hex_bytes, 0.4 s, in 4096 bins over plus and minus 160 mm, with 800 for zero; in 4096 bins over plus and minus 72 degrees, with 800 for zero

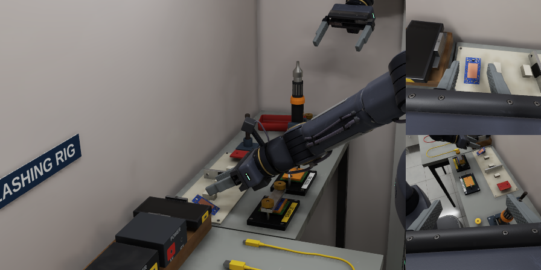R 337 330 1533, -51 59 -63, -78 -1 63, 110. L 5 548 1167, -79 52 34, 39 -1 92, 47. Camera 619, -2 35 94, 100 5 0

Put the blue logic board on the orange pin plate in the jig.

8008007FF8008008000007E980083B800800800926
